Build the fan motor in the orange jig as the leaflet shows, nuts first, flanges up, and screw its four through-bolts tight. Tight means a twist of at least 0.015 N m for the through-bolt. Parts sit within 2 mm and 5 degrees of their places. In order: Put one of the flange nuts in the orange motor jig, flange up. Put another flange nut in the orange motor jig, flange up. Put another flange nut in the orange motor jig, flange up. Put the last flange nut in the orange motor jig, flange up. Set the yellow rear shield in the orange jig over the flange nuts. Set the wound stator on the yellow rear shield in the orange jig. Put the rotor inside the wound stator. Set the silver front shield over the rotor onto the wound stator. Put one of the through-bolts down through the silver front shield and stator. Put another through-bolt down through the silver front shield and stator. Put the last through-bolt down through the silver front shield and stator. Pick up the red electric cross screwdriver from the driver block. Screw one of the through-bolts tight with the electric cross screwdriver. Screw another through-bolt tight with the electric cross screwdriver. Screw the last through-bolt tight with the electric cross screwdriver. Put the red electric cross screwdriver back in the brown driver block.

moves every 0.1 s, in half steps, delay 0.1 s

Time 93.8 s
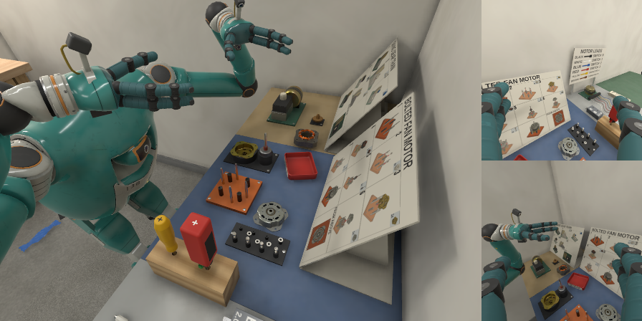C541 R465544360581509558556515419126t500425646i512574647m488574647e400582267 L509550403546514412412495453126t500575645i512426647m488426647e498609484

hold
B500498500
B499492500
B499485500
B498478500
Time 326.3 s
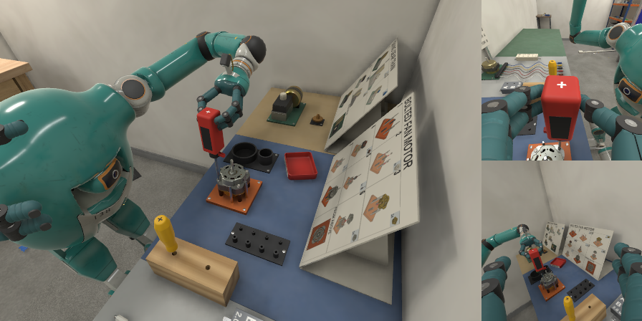C541 R438544302581509558556515419126t500425646i512574647m488574647e375607241 L479579379455537418413503549035t500526645i512473646m488474646e466573488

hold
L500512500
hold
hold
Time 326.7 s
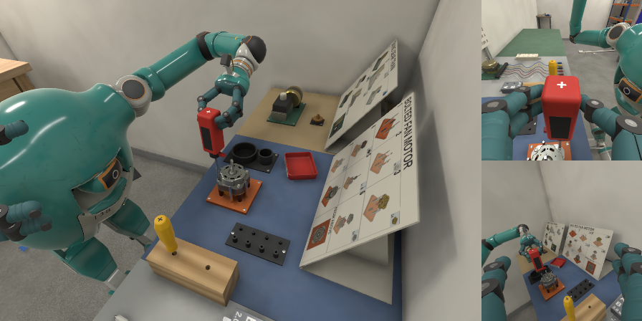C541 R438544302581509558556515419126t500425646i512574647m488574647e375607241 L479580379455537418413503549035t500526645i512473646m488474646e466573488

L500512500
hold
L500512500
hold
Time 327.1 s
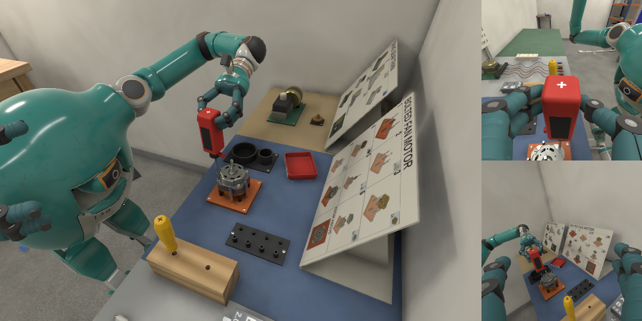C541 R438544302581509558556515419126t500425646i512574647m488574647e375607241 L479580379455537418413503549035t500526645i512473646m488474646e466573488

L500512500
hold
hold
L500512500
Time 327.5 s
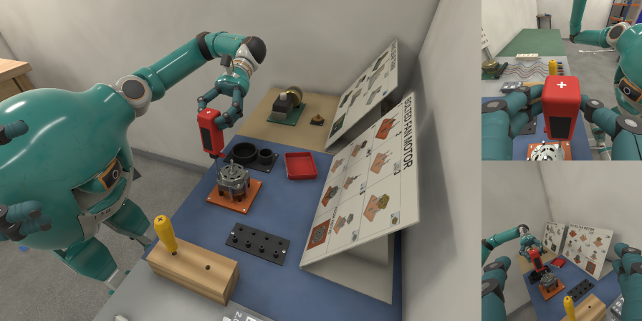C541 R438544302581509558556515419126t500425646i512574647m488574647e375607241 L479580379455537418413503549035t500526645i512473646m488474646e466573488

hold
hold
L500512500
hold
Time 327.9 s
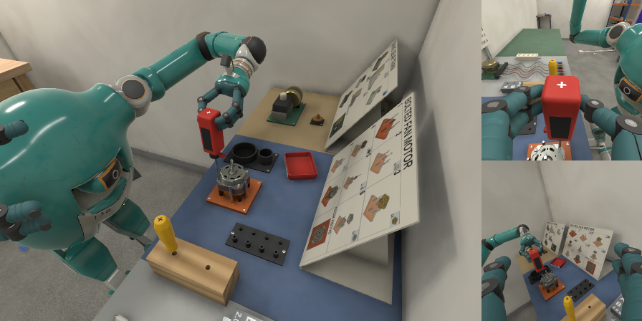C541 R438544302581509558556515419126t500425646i512574647m488574647e375607241 L479580379455537418413503549035t500526645i512473646m488474646e466573488

hold
hold
L500512500
hold
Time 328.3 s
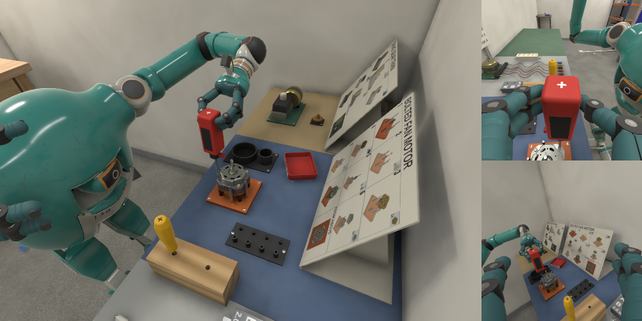C541 R438544302581509558556515419126t500425646i512574647m488574647e375607241 L479580379455537418413503549035t500526645i512473646m488474646e466573488

hold
hold
hold
hold
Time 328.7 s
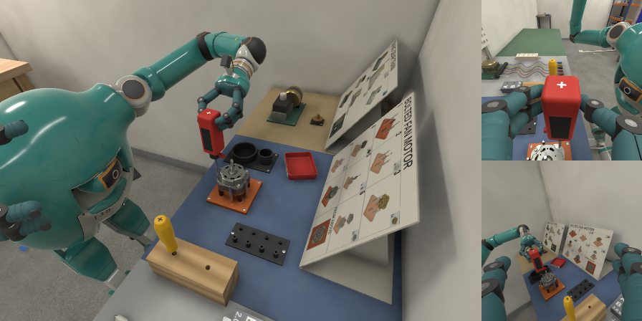C541 R438544302581509558556515419126t500425646i512574647m488574647e375607241 L479580379455537418413503549035t500526645i512473646m488474646e466573488

L500512500
hold
hold
hold
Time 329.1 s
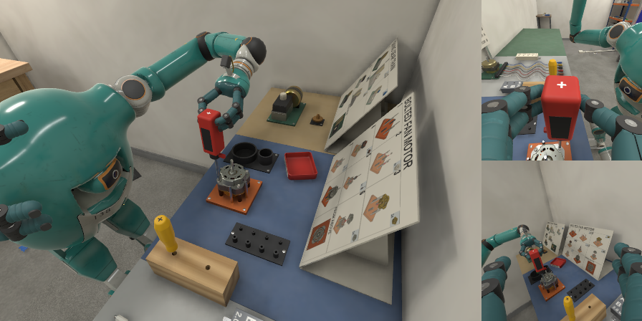C541 R438544302581509558556515419126t500425646i512574647m488574647e375607241 L479580379455537418413503549035t500526645i512473646m488474646e466573488

hold
hold
hold
hold
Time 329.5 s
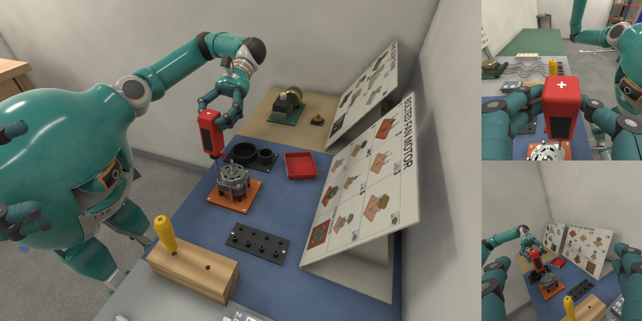C541 R438544302581509558556515419126t500425646i512574647m488574647e375607241 L479580379456537418413503549035t500526645i512473646m488474646e465573489

L499512502
Li500525491m500523493
hold
hold
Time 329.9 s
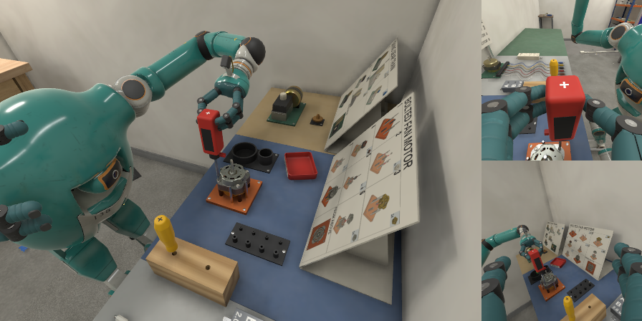C541 R438544302581509558556515419126t500425646i512574647m488574647e375607241 L479580379457537418412502547036t500529646i512475645m488477645e465572489

hold
hold
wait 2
L497506501501494498500
L496500502501482498500
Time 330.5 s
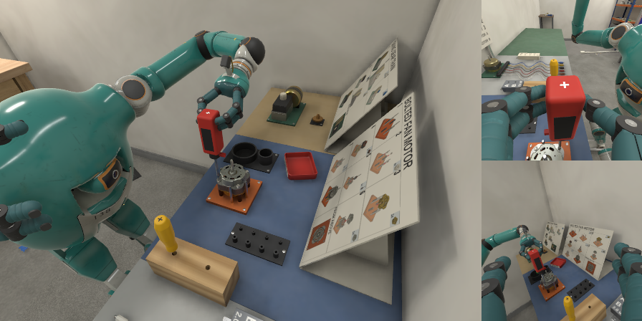C541 R438544302581509558556515419126t500425646i512574647m488574647e375607241 L479580379457536417411502546036t500529646i512476645m488477645e463571490

L493498503501474498500
L492498502501468498500
L494498501501466498500t500465484i500523492m500522493
L494496501501466498500e434446511
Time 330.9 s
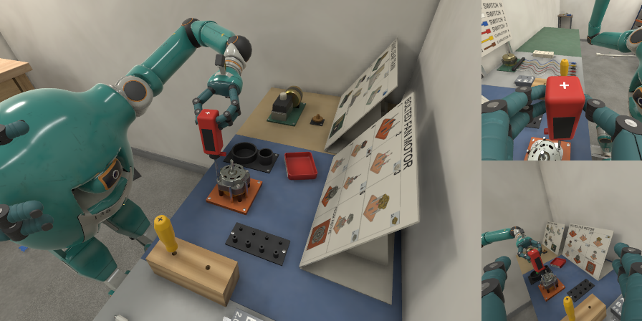C541 R438544302581509558556515419126t500425646i512574647m488574647e375607241 L478580379478538410403502525036t500528646i512476645m488476645e449556494

L497494501501472498500
L499492502498482499500
L499492502498490499500
Lt500467486i500525491m500525492
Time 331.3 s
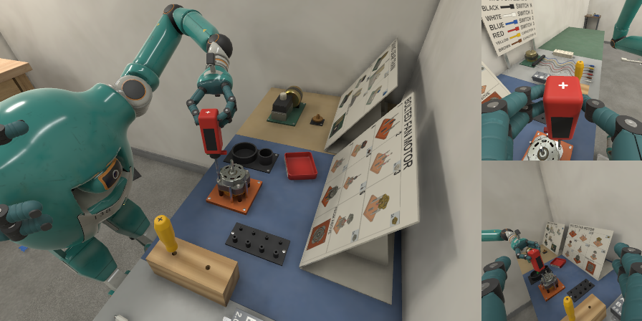C541 R438544302581509558556515419126t500425646i512574647m488574647e375607241 L478579379494538408400502508036t500527645i512474645m488475646e441551496

L500498500
hold
L500496500
L500480500
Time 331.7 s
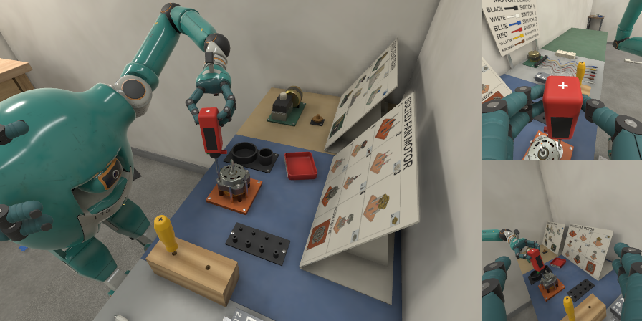C541 R438544302581509558556515419126t500425646i512574647m488574647e375607241 L478579379495538407400502506036t500527645i512474646m488475646e440551496

L502464504500504500500
L509464512502516501500
L514474523502530501500
L520486532499536502500
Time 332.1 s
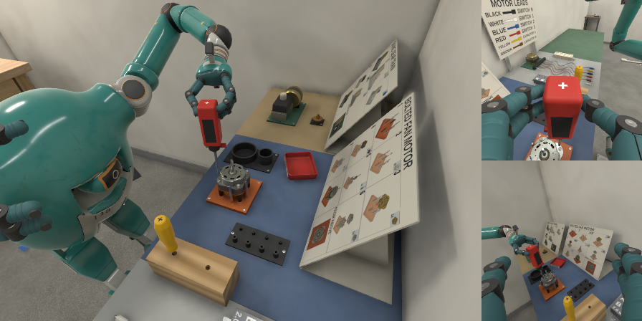C541 R438544302581509558556515419126t500425646i512574647m488574647e375607241 L479573381488538408401502514036t500527645i512474646m488475646e444553495

L523496535499536502500
L523500538500536500500
L522502537500534500500
L516514527500532500500
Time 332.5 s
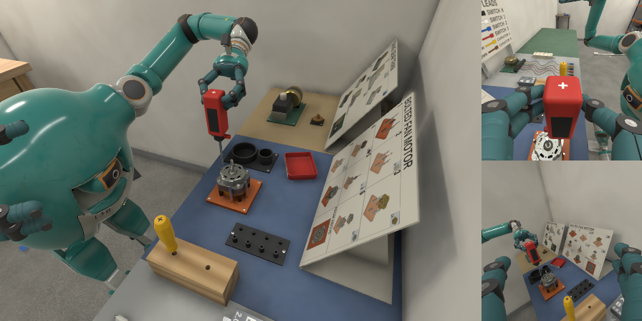C541 R438544302581509558556515419126t500425646i512574647m488574647e375607241 L483572388467538414407501537036t500527645i512474646m488475646e453561494

L509524515500526500500
L503518507500516500500
L501506503
hold
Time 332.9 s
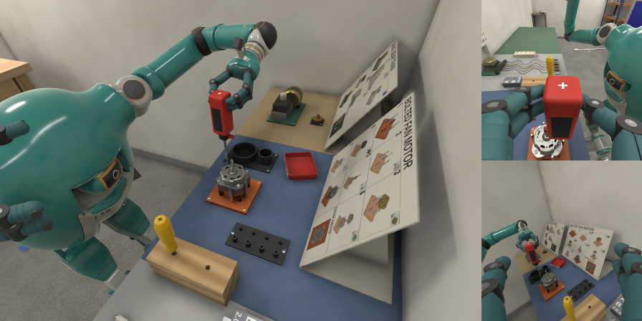C541 R438544302581509558556515419126t500425646i512574647m488574647e375607241 L485575392451538421415501553036t500527645i512474646m488475646e462569490

hold
L499506497504500498500
L498514496505500496500
L498518496
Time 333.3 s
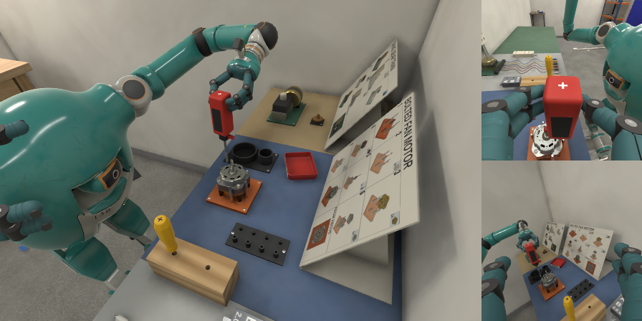C541 R438544302581509558556515419126t500425646i512574647m488574647e375607241 L485576392451539422416501554036t500527645i512474646m488475646e463570490

L500516500
L500514500
L500512500
hold
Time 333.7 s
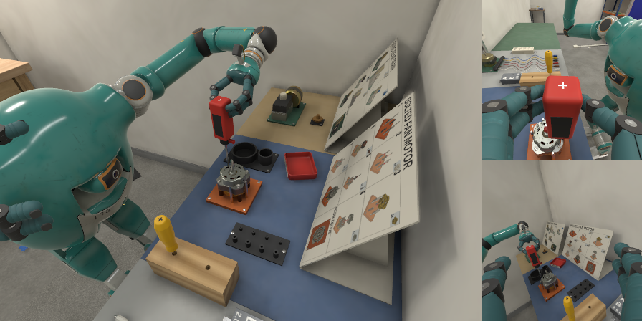C541 R438544302581509558556515419126t500425646i512574647m488574647e375607241 L485579392452540422416502554036t500527645i512474646m488475646e462570490

hold
hold
L500510500
hold
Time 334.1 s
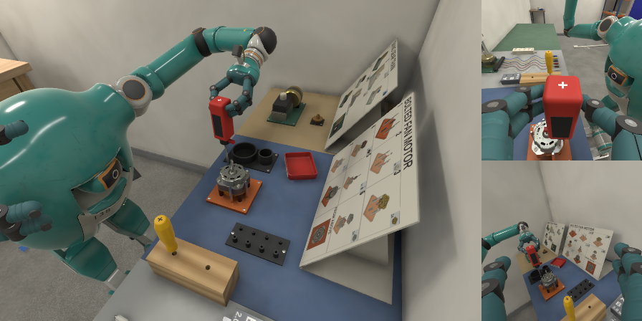C541 R438544302581509558556515419126t500425646i512574647m488574647e375607241 L485579392452540422416502553036t500527645i512474646m488475646e462570490

hold
L502510501
hold
L500510500
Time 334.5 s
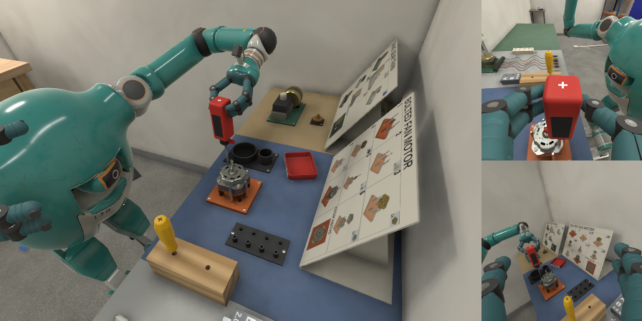C541 R438544302581509558556515419126t500425646i512574647m488574647e375607241 L485580392452540422416502553036t500527645i512474646m488475646e462570490

hold
L500510500
hold
hold
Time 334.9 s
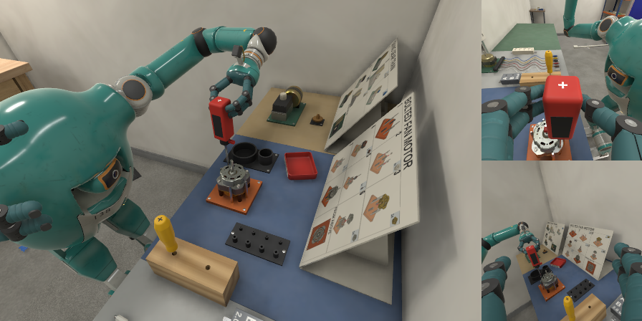C541 R438544302581509558556515419126t500425646i512574647m488574647e375607241 L485580392452540422416502553036t500527645i512474646m488475646e462570490

hold
L500510500
hold
hold
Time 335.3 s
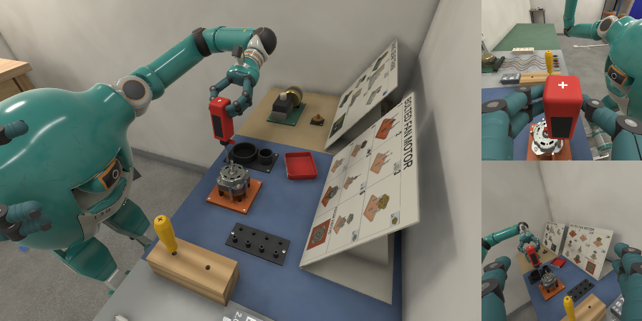C541 R438544302581509558556515419126t500425646i512574647m488574647e375607241 L485580392452540422416502553036t500527645i512474646m488475646e462570491

L502510501
hold
hold
L500510500
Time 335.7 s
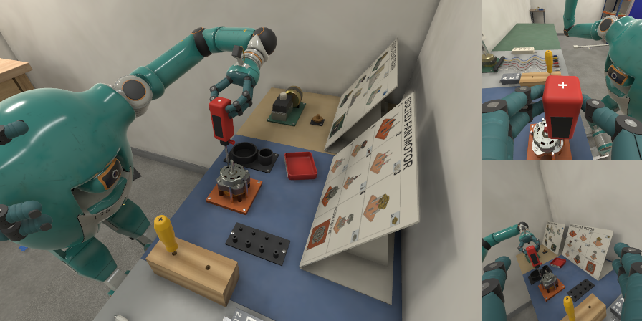C541 R438544302581509558556515419126t500425646i512574647m488574647e375607241 L485580392452540422415502553036t500527645i512474646m488475646e462570491

hold
L500510500
hold
hold
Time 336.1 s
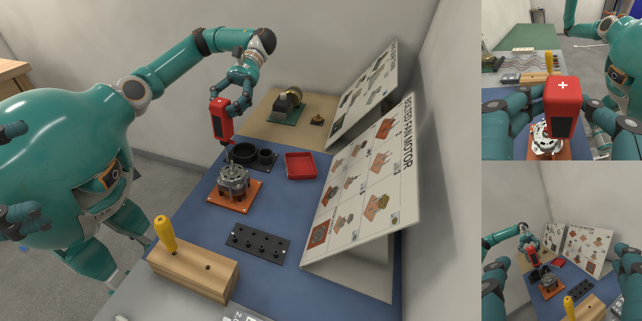C541 R438544302581509558556515419126t500425646i512574647m488574647e375607241 L485580392452540422416502553036t500527645i512474646m488475646e462570491

L500510500
hold
hold
L502510501
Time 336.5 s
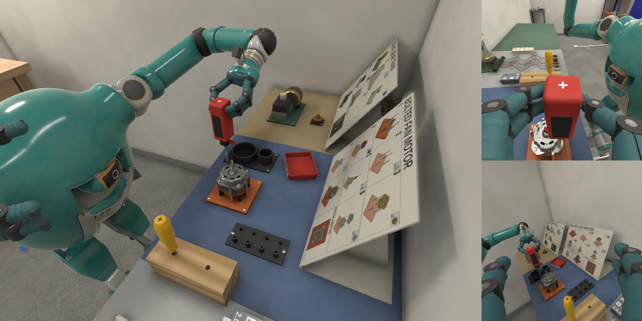C541 R438544302581509558556515419126t500425646i512574647m488574647e375607241 L485580392452540422416502553036t500527645i512474646m488475646e462570491

hold
L500510500
hold
L500510500
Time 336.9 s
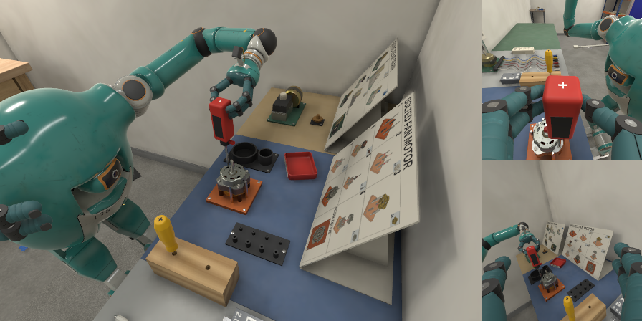C541 R438544302581509558556515419126t500425646i512574647m488574647e375607241 L485580392452540422415502553036t500527645i512474646m488475646e462570491

hold
hold
hold
hold
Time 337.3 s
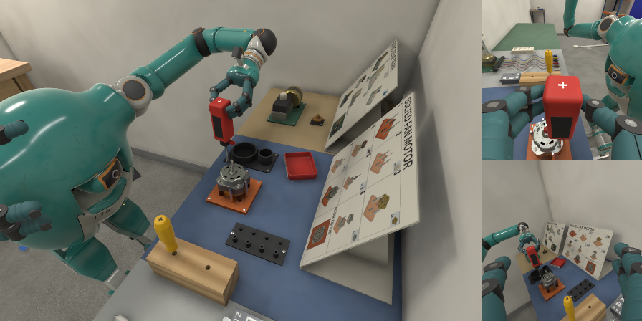C541 R438544302581509558556515419126t500425646i512574647m488574647e375607241 L485580392452540422415502553036t500527645i512474646m488475646e462570491

hold
hold
hold
hold
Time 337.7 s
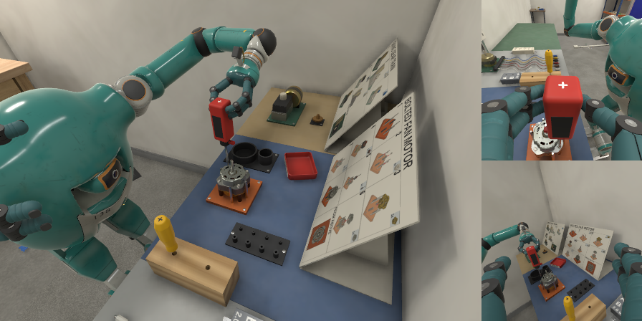C541 R438544302581509558556515419126t500425646i512574647m488574647e375607241 L485580392452540422415502553036t500527645i512474646m488475646e462570491

hold
L500510500t500465485i500522493m500522493
hold
L500512500
